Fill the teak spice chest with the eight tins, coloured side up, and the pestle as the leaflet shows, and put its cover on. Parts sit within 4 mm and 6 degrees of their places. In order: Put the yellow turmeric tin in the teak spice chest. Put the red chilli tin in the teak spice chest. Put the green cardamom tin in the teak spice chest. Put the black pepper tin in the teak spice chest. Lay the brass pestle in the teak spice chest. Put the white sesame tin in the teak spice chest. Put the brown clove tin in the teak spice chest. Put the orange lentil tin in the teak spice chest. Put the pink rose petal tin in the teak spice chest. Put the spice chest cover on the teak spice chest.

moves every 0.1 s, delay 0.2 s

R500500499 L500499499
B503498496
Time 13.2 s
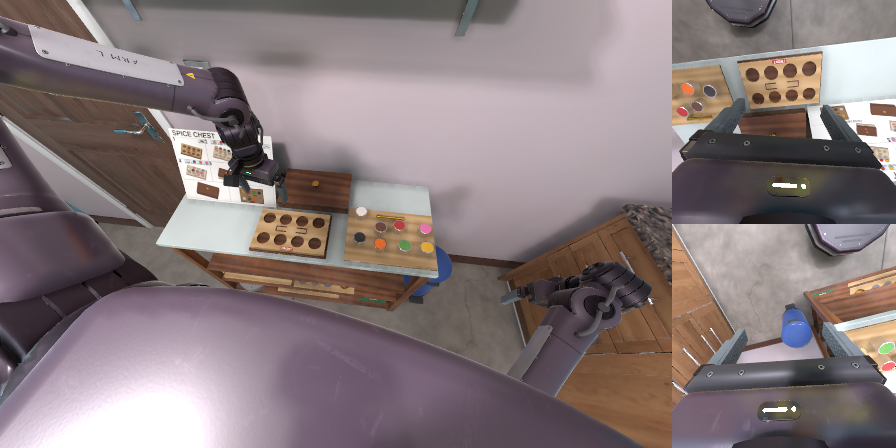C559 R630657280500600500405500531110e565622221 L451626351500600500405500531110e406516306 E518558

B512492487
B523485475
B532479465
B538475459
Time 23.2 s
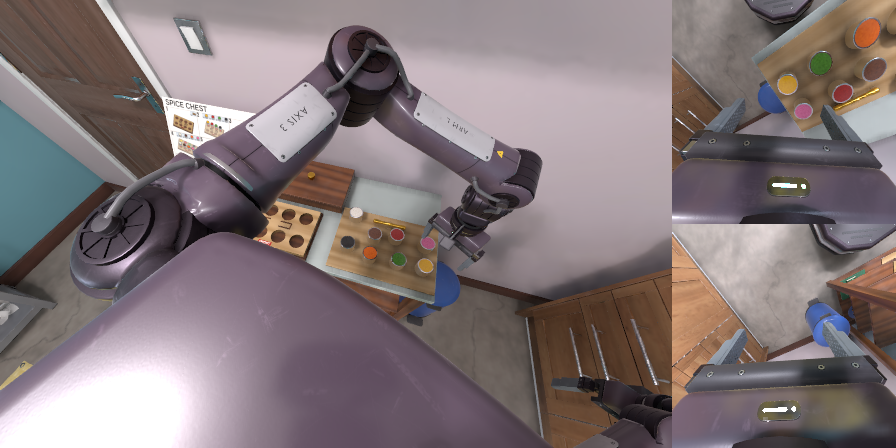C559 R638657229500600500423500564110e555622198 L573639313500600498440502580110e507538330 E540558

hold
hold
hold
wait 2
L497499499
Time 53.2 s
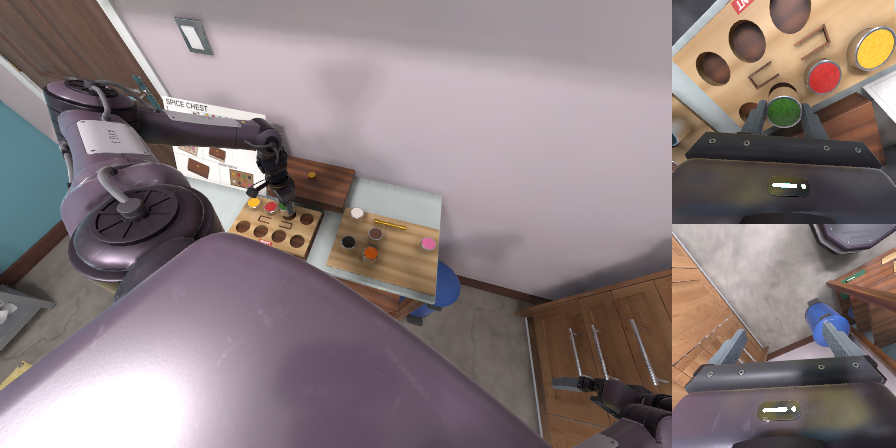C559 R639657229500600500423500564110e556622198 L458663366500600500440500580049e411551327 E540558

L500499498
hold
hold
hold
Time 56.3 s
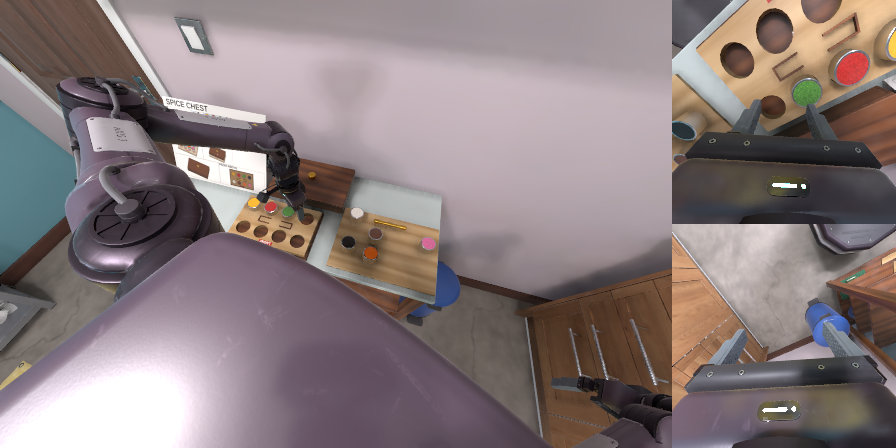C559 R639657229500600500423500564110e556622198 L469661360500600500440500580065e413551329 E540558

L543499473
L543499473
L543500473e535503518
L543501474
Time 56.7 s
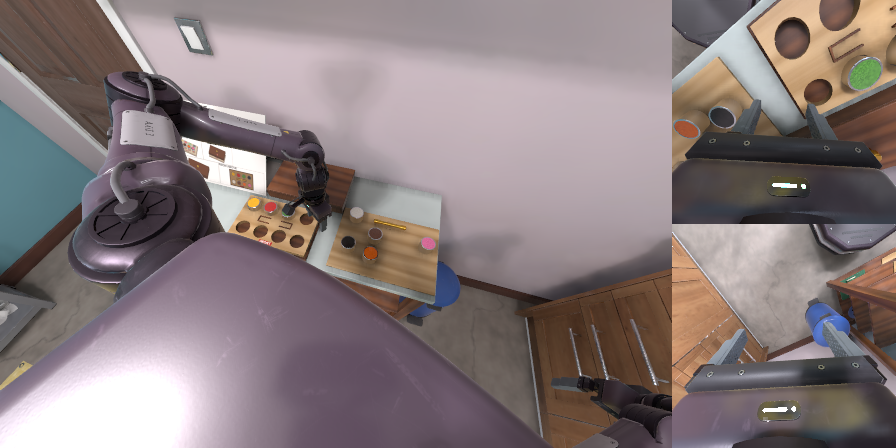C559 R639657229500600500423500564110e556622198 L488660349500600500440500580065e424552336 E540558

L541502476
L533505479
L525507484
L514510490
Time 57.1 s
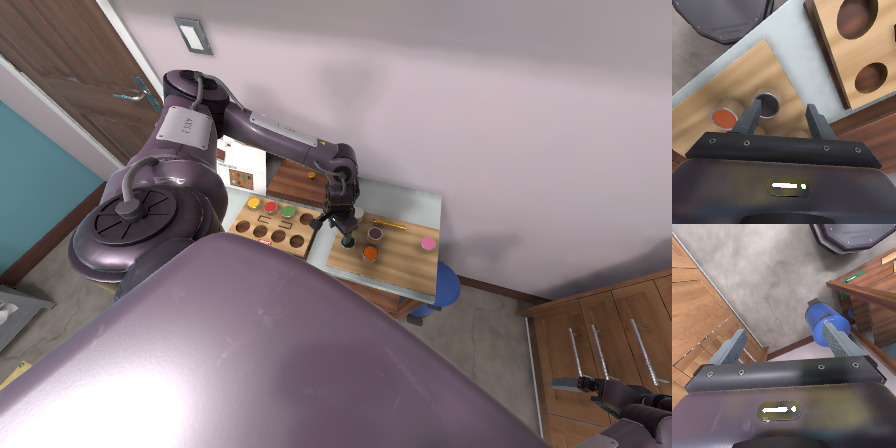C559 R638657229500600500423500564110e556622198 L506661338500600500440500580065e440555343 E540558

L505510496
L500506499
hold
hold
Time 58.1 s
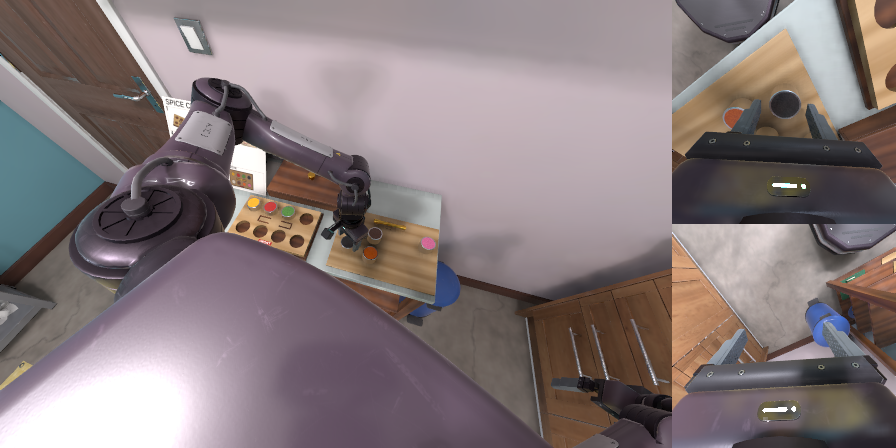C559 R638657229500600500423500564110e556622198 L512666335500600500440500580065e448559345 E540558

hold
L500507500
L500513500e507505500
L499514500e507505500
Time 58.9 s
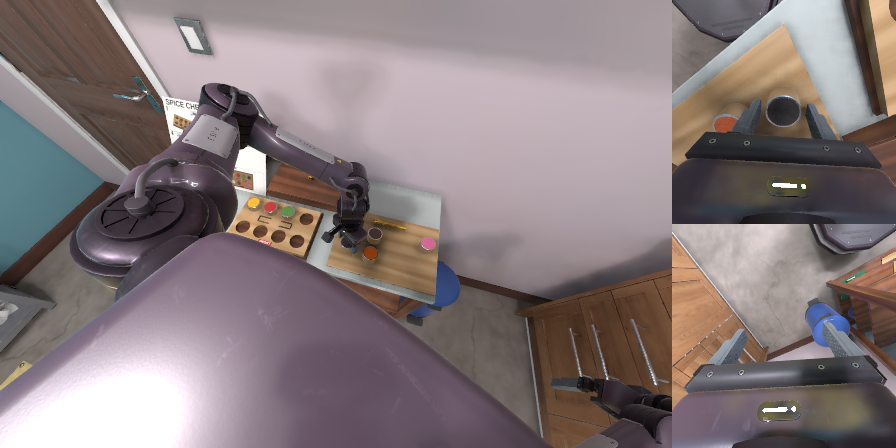C559 R638657229500600500423500564110e556622198 L512672335500600500440500580065e450561345 E540558

L499499499500500500476
hold
hold
hold
hold
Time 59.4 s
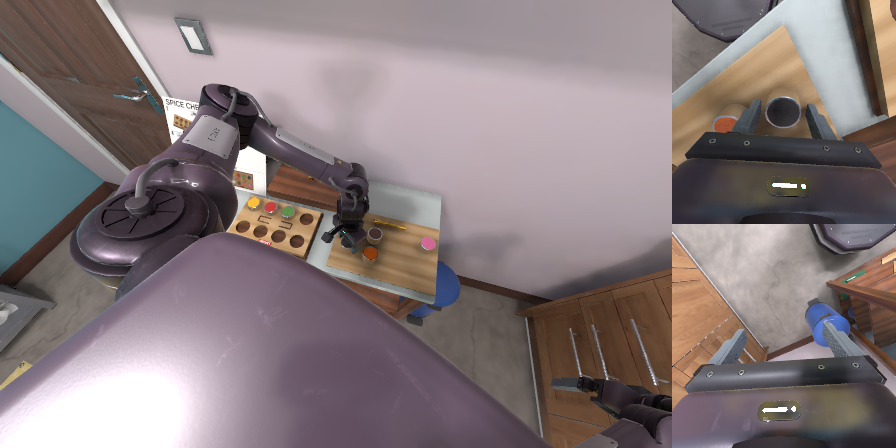C559 R639657229500600500423500564110e556622198 L511672335500600500440500580065e450561345 E540558

hold
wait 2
L500490499
L499480500
L498473501
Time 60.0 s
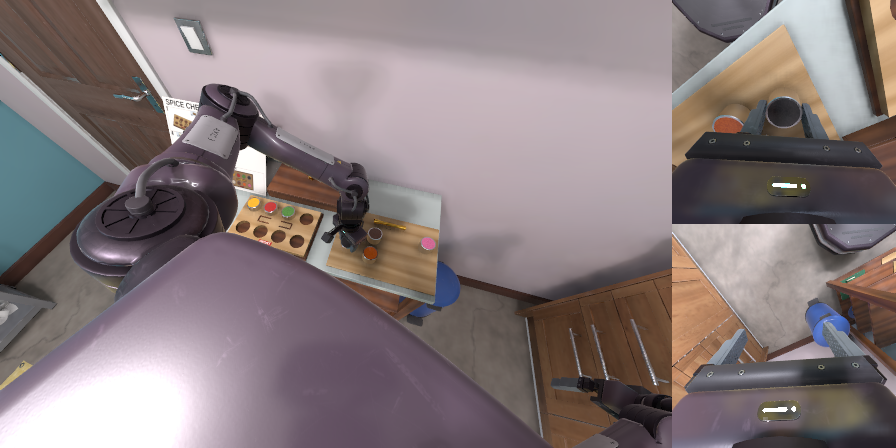C559 R638657229500600500423500564110e556622198 L511672335500600500440500580049e450561345 E540558

L494470503
L484473509
L473479517e470486494
L464487524e465486491
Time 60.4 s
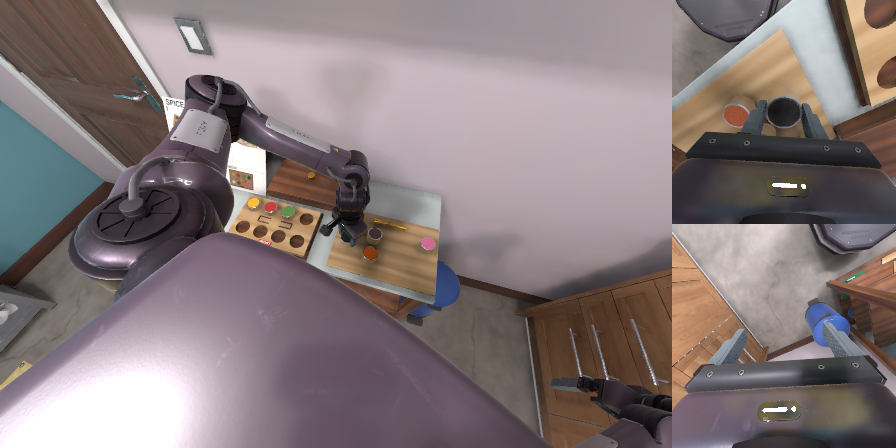C559 R638657229500600500423500564110e555622198 L510662336500600500440500580049e446557345 E540558

L458494528
L456498529
L457500529
L459504527
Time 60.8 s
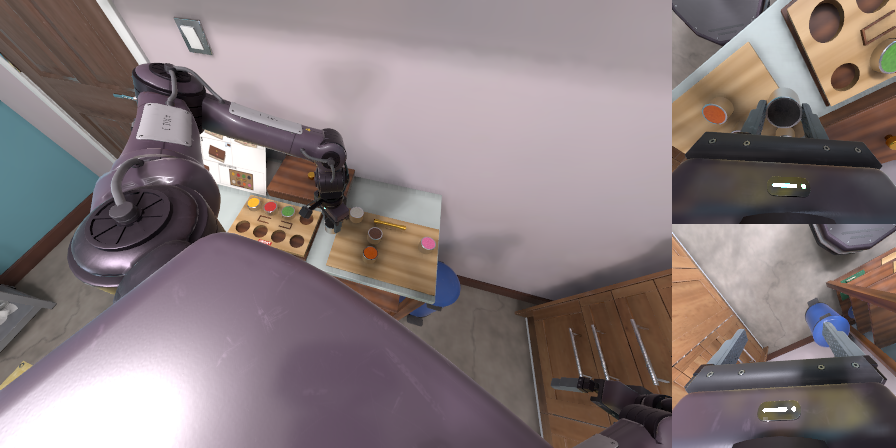C559 R638657229500600500423500564110e556622198 L496655346500600500440500580049e430551340 E540558

L464507524
L475512516
L486516508
L494516503
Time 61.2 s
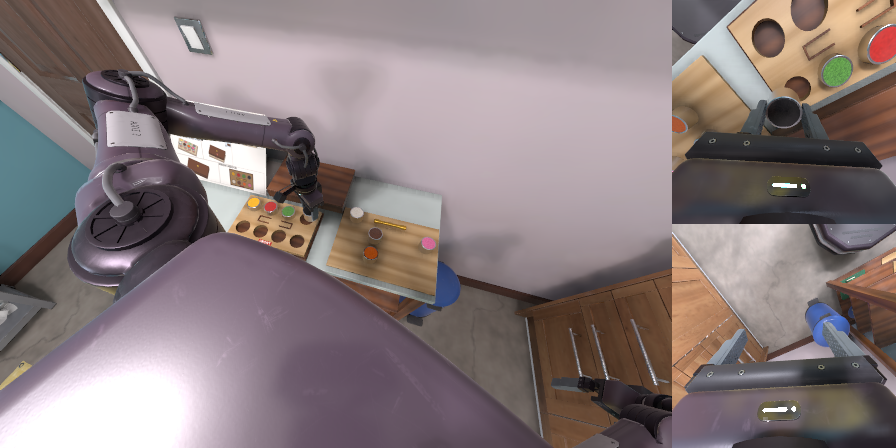C559 R639656229500600500423500564110e556622198 L478657359500600499440501580049e419551334 E540558

L499512500
L501506498
L500501499
hold
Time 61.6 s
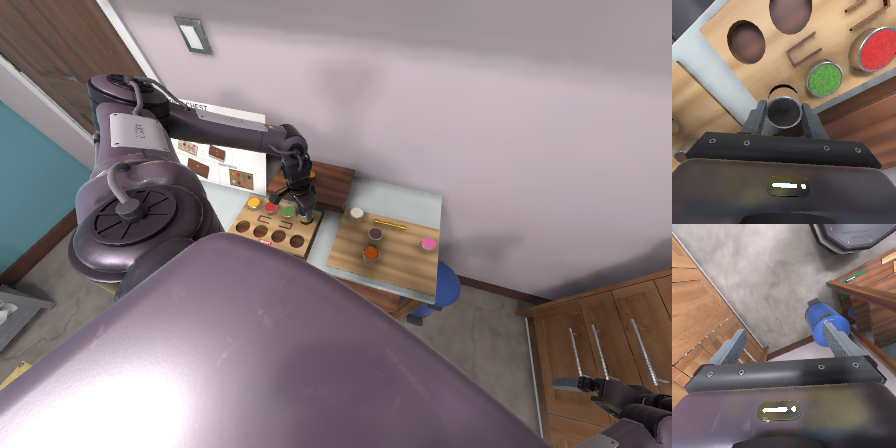C559 R639656229500600500423500564110e556622198 L474664361500600499440500580049e420552334 E540558

hold
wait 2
L501499498
hold
hold
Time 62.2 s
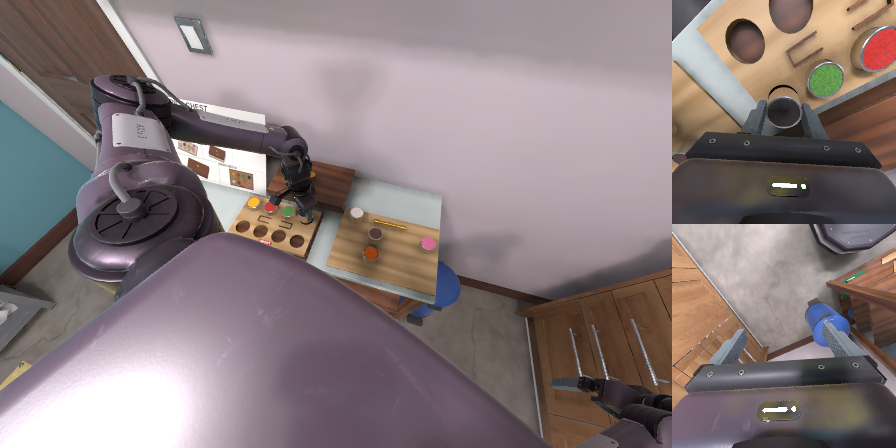C559 R639656229500600500423500564110e556622198 L474665361500600500440500580049e420552334 E540558

hold
L500503499
L500507499
L500509499
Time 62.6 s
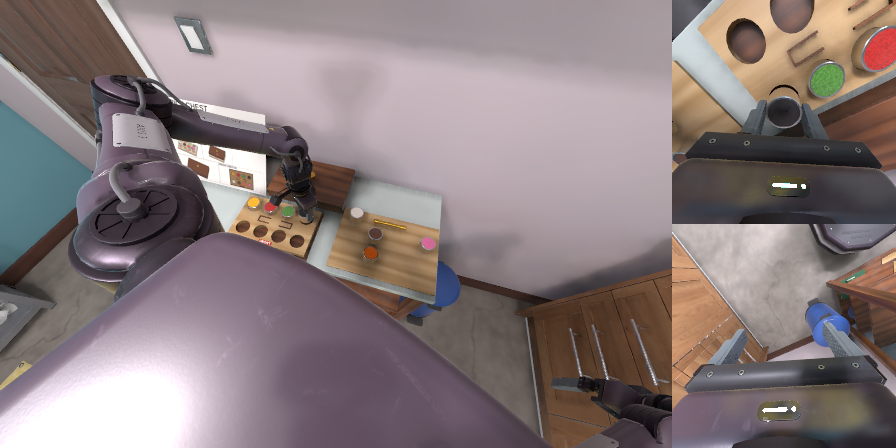C559 R639656229500600500423500564110e556622198 L474665361500600500440500580049e420552334 E540558

L500510499
L500509498e506499504
L500507498501500500513
hold
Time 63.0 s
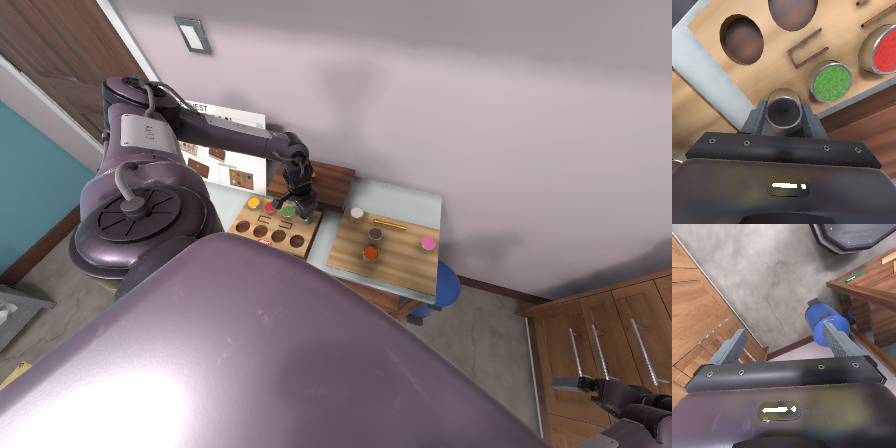C559 R639656229500600500423500564110e556622198 L474670361500600500440500580049e422554335 E540558

L499500498500500500500
hold
hold
hold
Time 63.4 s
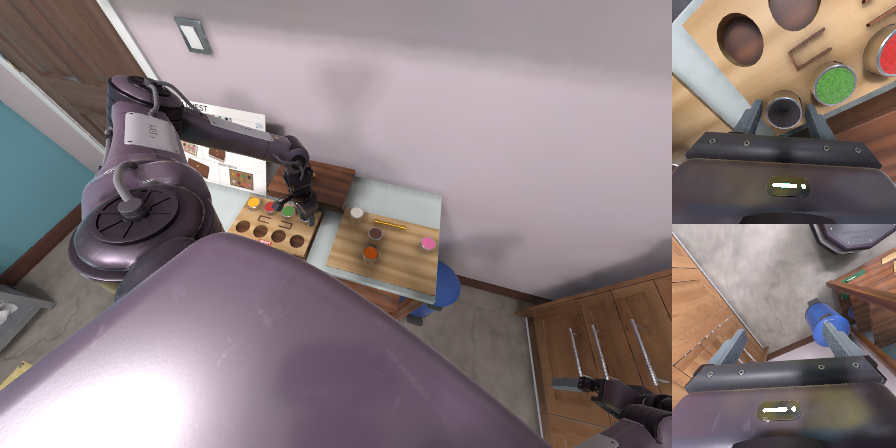C559 R639656229500600500423500564110e556622198 L474671361500600500440500580062e423554336 E540558

L500490499500503500500
L501482499500506500466
L505480499500507500500
L511481499500507500500
L525485497500510500500
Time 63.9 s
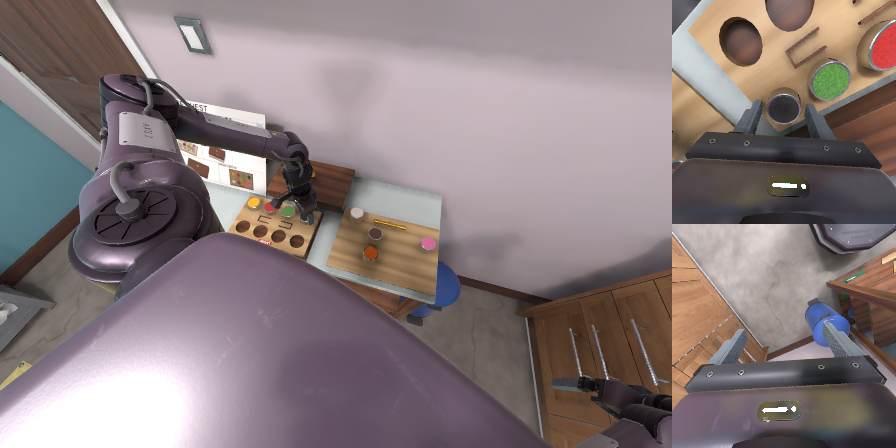C559 R639656229500600500423500564110e556622198 L474668361500600500443500582062e421552335 E540558

L538489497500512500500
L547493497500514500500
L551496496500516500500
L551498495500516500500e548500517
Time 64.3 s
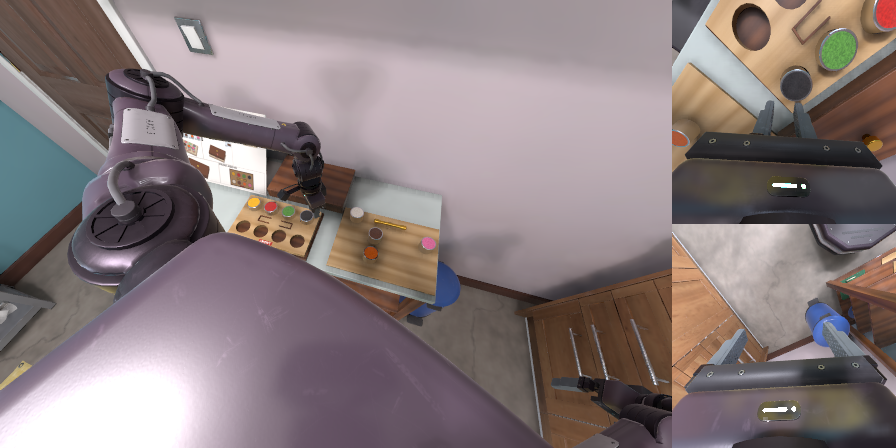C559 R639656229500600500423500564110e556622198 L483662361500600500454500589028e427552338 E540558

L551499495500516500500e551500514
L551499496501516500500
L551499496501516500500
L551499496500516500500
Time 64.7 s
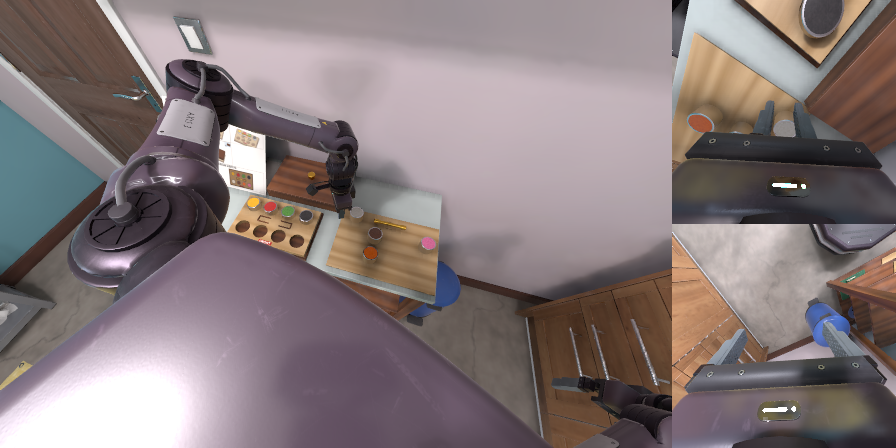C559 R639656228500600500423500564110e556622198 L508660359500600500480500598028e446552345 E540558

L551499496500516500500
L550501496500515500500
L548503497500514499500
L540507497501513499500
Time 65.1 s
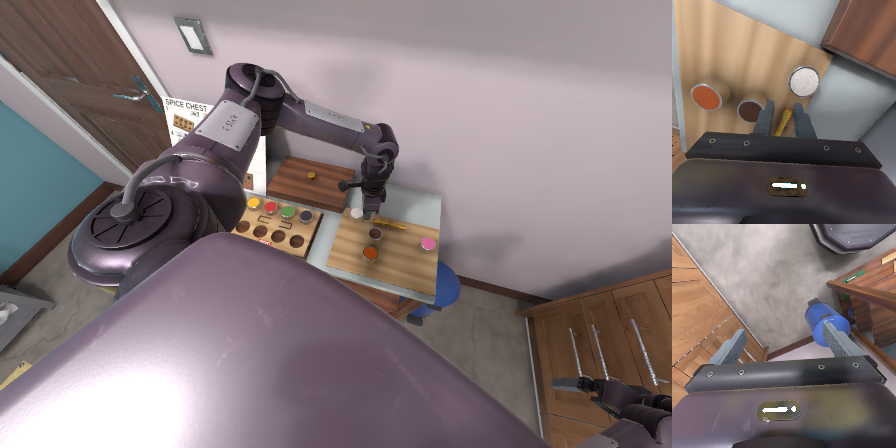C559 R638657228500600500423500564110e555622198 L528660358500600500502500600028e467554346 E540558

L530510497501511500500
L517512499500507500500
L506512500500504499500e515507494
L500507500e506501497
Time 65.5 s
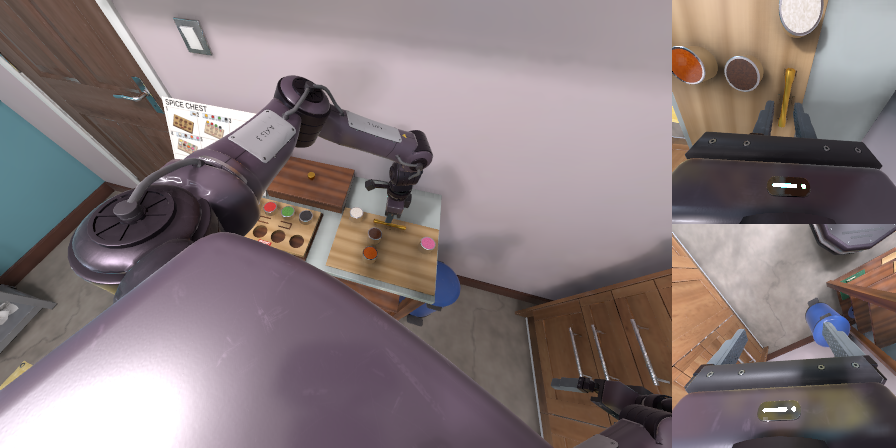C559 R638657228500600500423500564110e555622198 L549664356499600500525500597028e486558341 E540558

L498501500e503501499
hold
hold
hold
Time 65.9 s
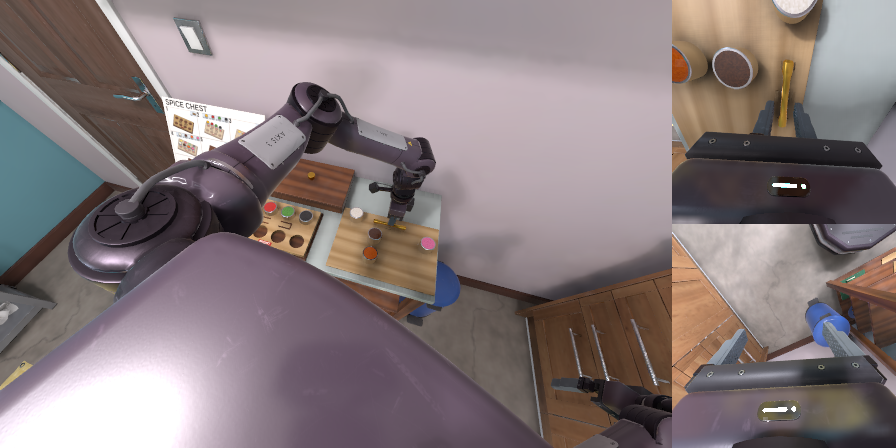C559 R638657228500600500423500564110e555622198 L551667356500600500528500596028e489559340 E540558

hold
L498499500
L497500500
hold
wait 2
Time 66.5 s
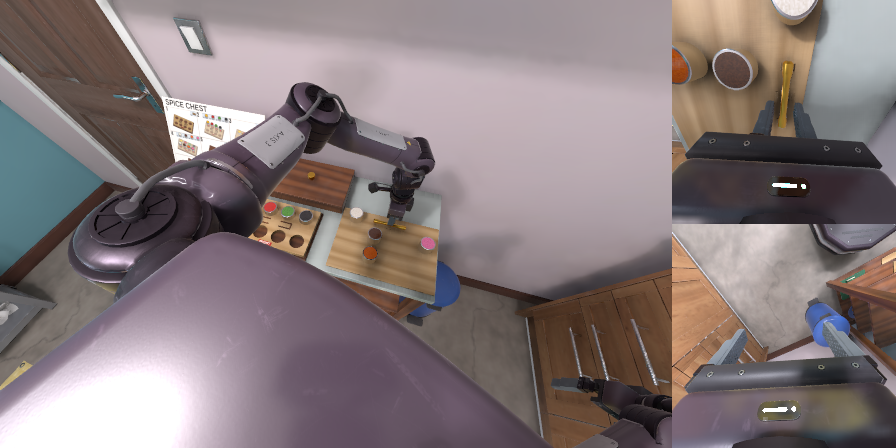C559 R638657228500600500423500564110e555622198 L551667357500600500528500596028e488559340 E540558

L499504500
L500510500
L500514500
L499516499
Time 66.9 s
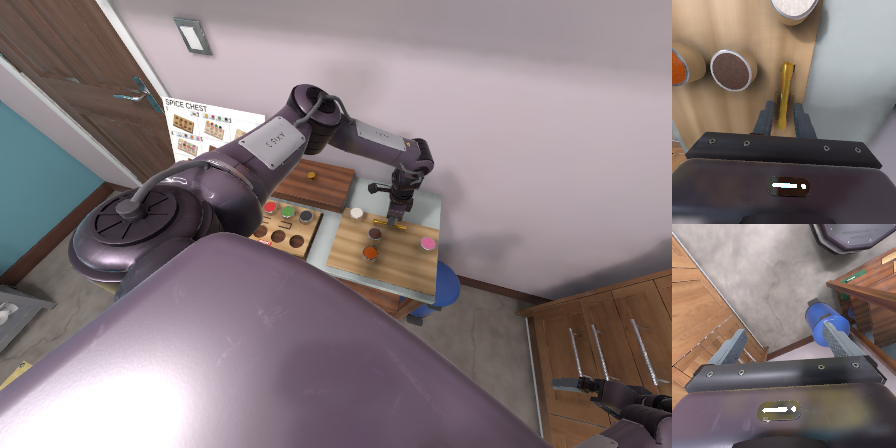C559 R638657228500600500423500564110e555622198 L550668357500600500528500596028e489559340 E540558

L499514499
L498510500
L499504500
hold
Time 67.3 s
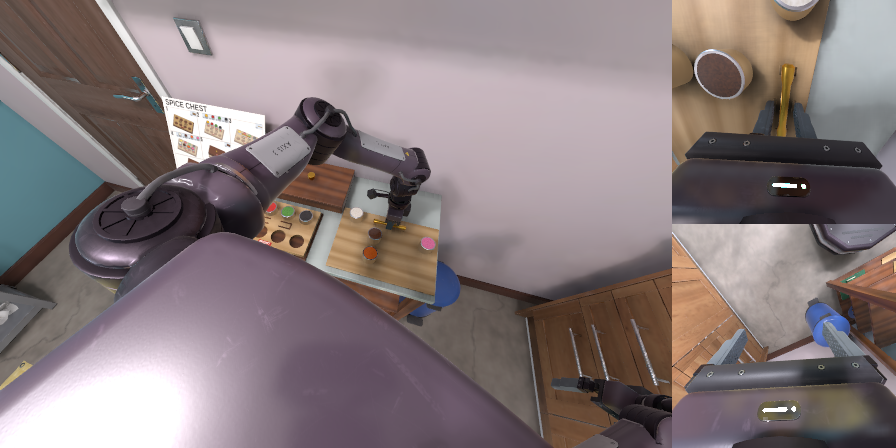C559 R638657228500600500423500564110e555622198 L551675357500600500528500596028e491564338 E540558

hold
L499499499500500500479
hold
hold
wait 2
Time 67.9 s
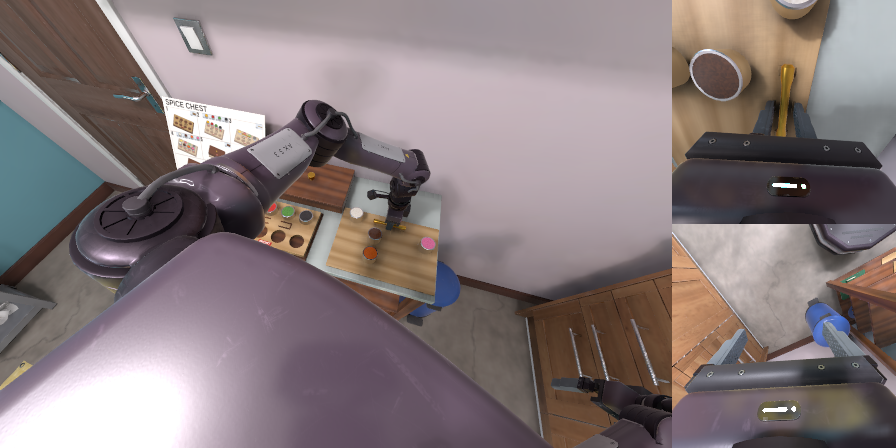C559 R638657228500600500423500564110e555622198 L551676357500600500528500596028e491565338 E540558

hold
hold
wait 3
L499490499
L498480499
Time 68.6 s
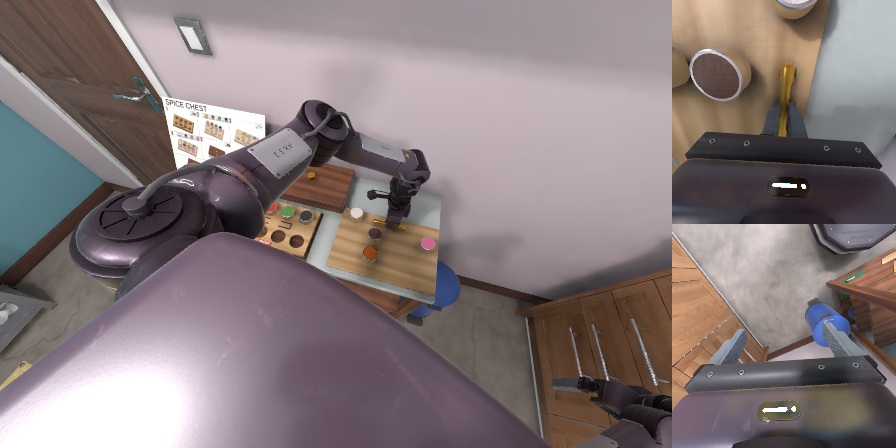C559 R638657228500600500423500564110e555622198 L551676357500600500528500596011e491565338 E540558

L497471500
L493467500
L482471499
L468478499e470482512
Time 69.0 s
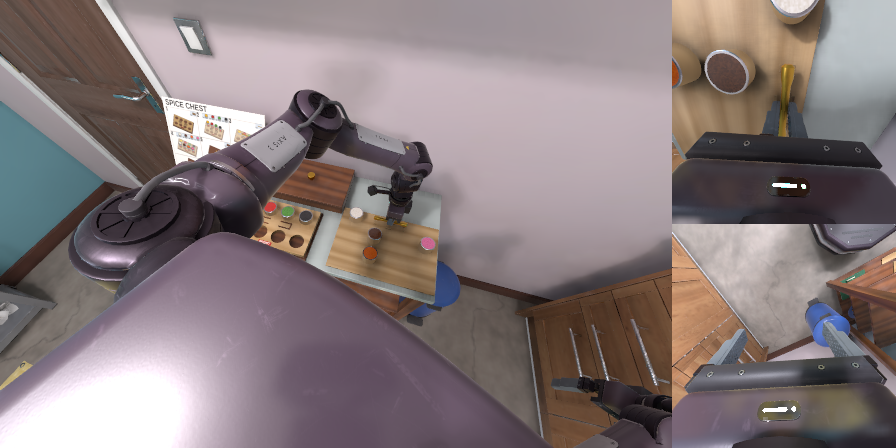C559 R638657228500600500423500564110e555622198 L550669357500600500528500596011e488560340 E540558

L456486499
L448493499
L445497500
L445498500
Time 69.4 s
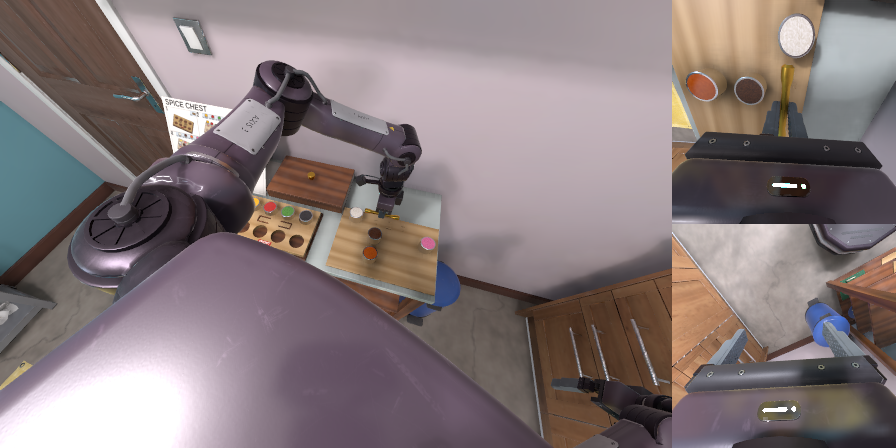C559 R638657228500600500423500564110e555622198 L538659357500600500528500596011e473552345 E540558

L446500499
L446500498e457494495
L447499499
L447499499
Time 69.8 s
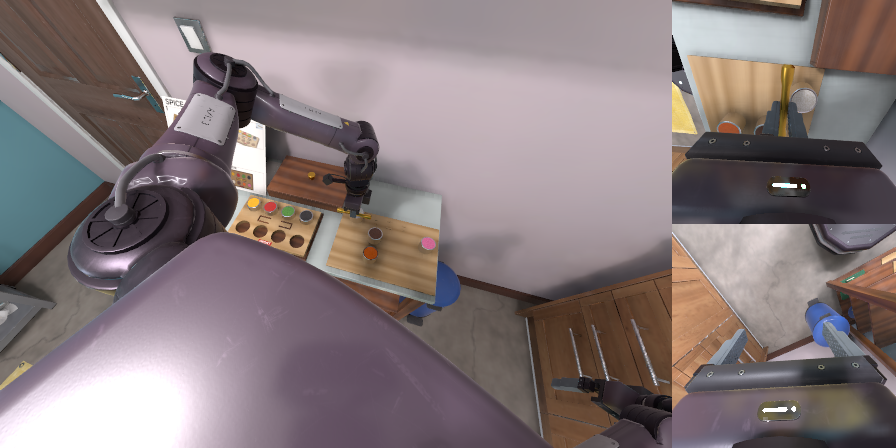C559 R638656228500600500423500564110e556622198 L514659357500600500528500596011e451550346 E540558

L446499499
L446499498
L446499498
L446499499
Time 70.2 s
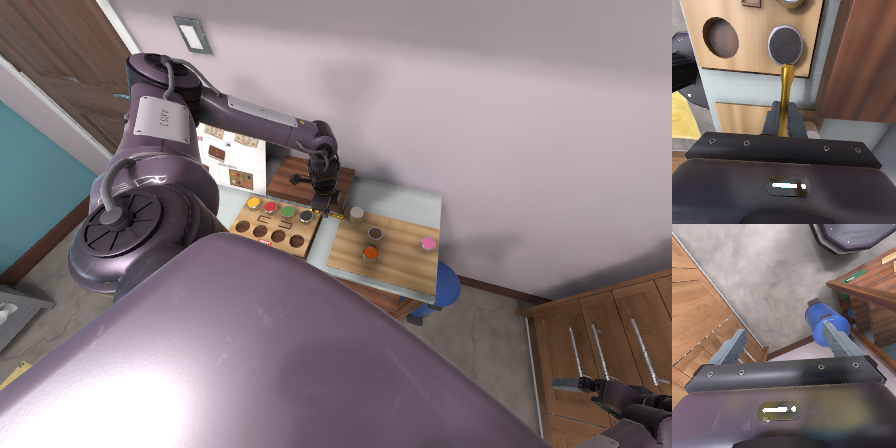C559 R638656228500600500423500564110e556622198 L493658357500600500528500596011e430548340 E540558

L447500499
L448501499
L451504499
L456507499
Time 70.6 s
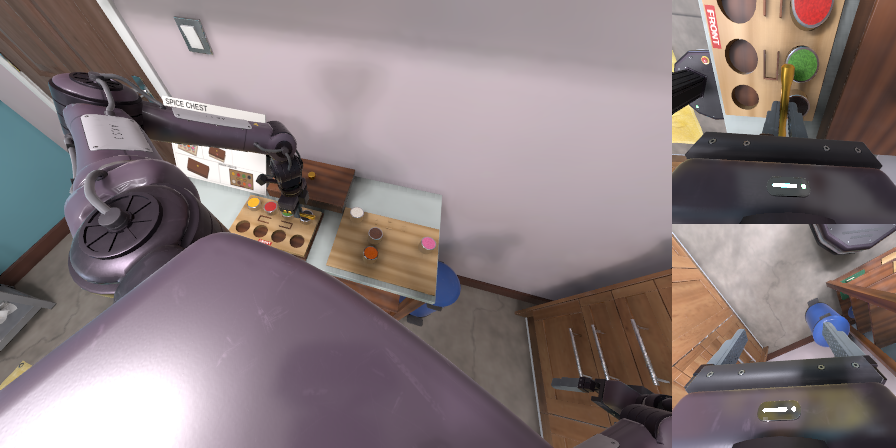C559 R639656229500600500423500564110e556622198 L466659357501600500528500596011e411549327 E540558

L469512499
L483516499
L493516499
L499513499
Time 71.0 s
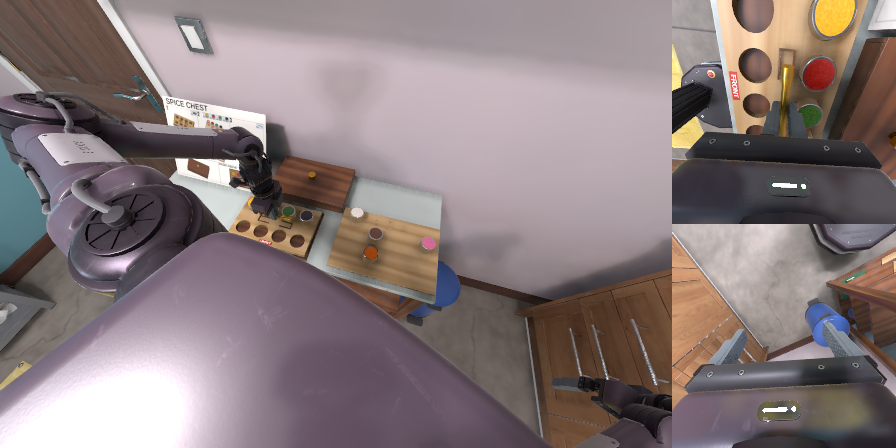C559 R639656229500600500423500564110e557622198 L448663357501600500528500596011e402550317 E540558

L501506499
L500501498
hold
hold
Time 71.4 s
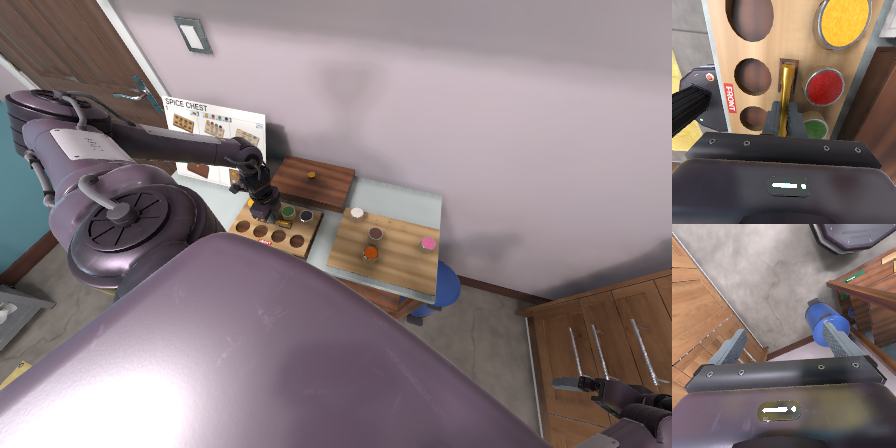C559 R639656229500600500423500564110e556622198 L446669357500600500528500596011e403550319 E540558

hold
hold
L502498499
hold
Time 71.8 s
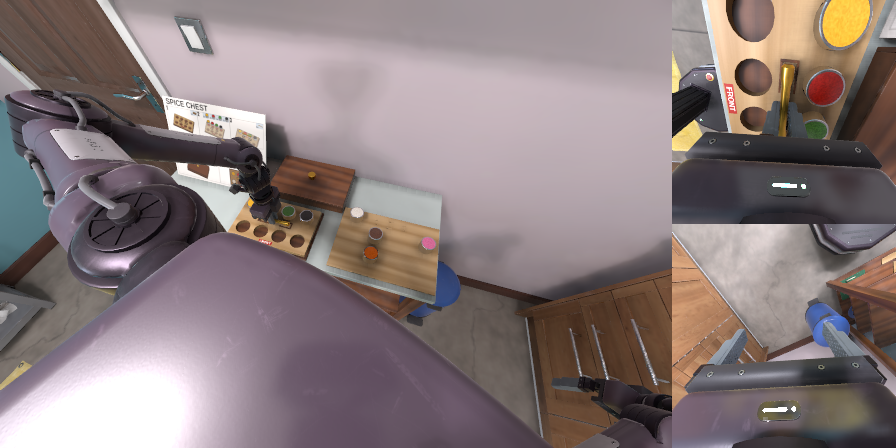C559 R639656229500600500423500564110e556622198 L446669357500600500528500596011e403550319 E540558

hold
hold
L501501499
L500504499
L500505498
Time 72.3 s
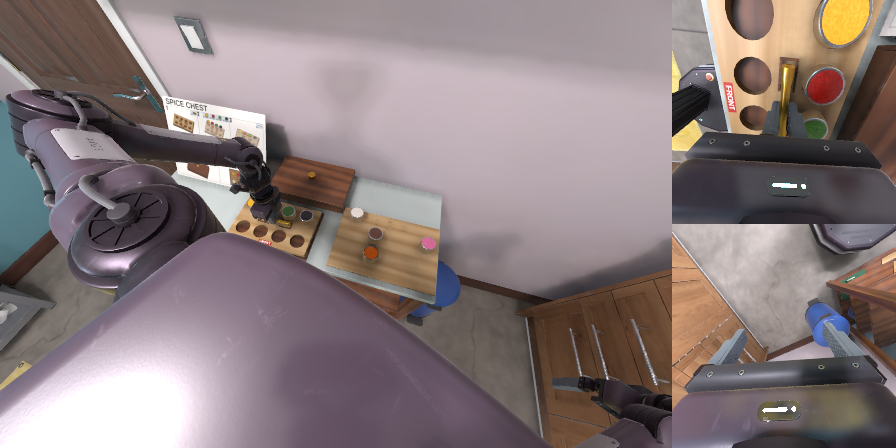C559 R639656229500600500423500564110e556622198 L446669357500600500528500596011e404550320 E540558

L500505498500500500513
hold
hold
L500501499
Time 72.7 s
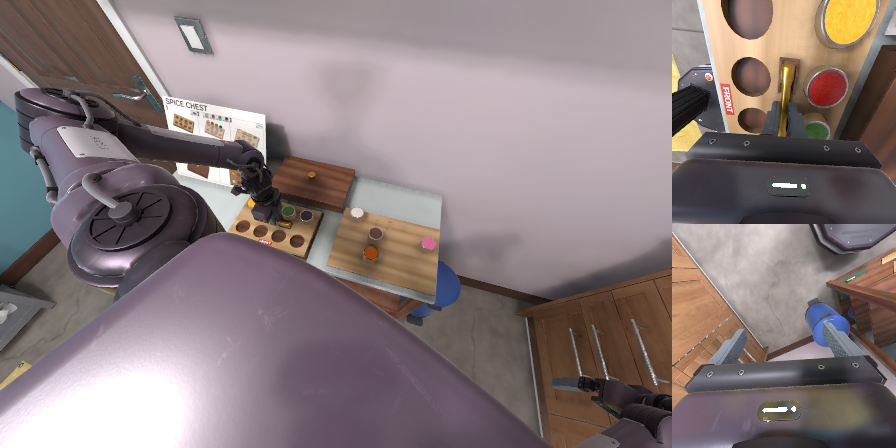C559 R639656229500600500423500564110e556622198 L446671357500600500528500596011e405550321 E540558

hold
hold
hold
hold
